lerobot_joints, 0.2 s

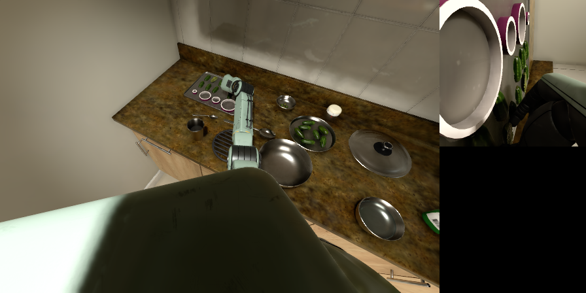R joints -71 46 51 25 -39 -92, 325 835 869, 55 57 -61, -70 71 3, 17, tips 19 31 149, 20 81 150, 8 52 89, -14 48 79. Torso joints 560. Base. Head 76 58. Camera 47 67 1526, 13 51 -85, 97 -24 0
{"j1.pos": -71.1, "j2.pos": 45.8, "j3.pos": 51.0, "j4.pos": 25.4, "j5.pos": -38.8, "j6.pos": -92.5, "grip.pos": 14, "thumb_x.pos": 18.7, "thumb_y.pos": 30.8, "thumb_z.pos": 149.0, "index_x.pos": 20.1, "index_y.pos": 81.2, "index_z.pos": 149.8, "middle_x.pos": 8.4, "middle_y.pos": 51.9, "middle_z.pos": 89.3, "ring_x.pos": -13.6, "ring_y.pos": 48.4, "ring_z.pos": 79.3, "t1.pos": 560.2, "forward.pos": 0.0, "left.pos": 0.0, "turn_left.pos": 0.0, "pan.pos": 76.1, "tilt.pos": 58.0}

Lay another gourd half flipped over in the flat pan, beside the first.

{"j1.pos": -71.1, "j2.pos": 45.9, "j3.pos": 50.6, "j4.pos": 25.6, "j5.pos": -38.8, "j6.pos": -92.7, "grip.pos": 11, "thumb_x.pos": 19.4, "thumb_y.pos": 35.4, "thumb_z.pos": 148.4, "index_x.pos": 20.1, "index_y.pos": 78.7, "index_z.pos": 150.3, "middle_x.pos": 8.4, "middle_y.pos": 52.0, "middle_z.pos": 89.5, "ring_x.pos": -13.5, "ring_y.pos": 48.3, "ring_z.pos": 79.4, "t1.pos": 560.2, "forward.pos": 0.0, "left.pos": 0.0, "turn_left.pos": 0.0, "pan.pos": 76.1, "tilt.pos": 57.9}
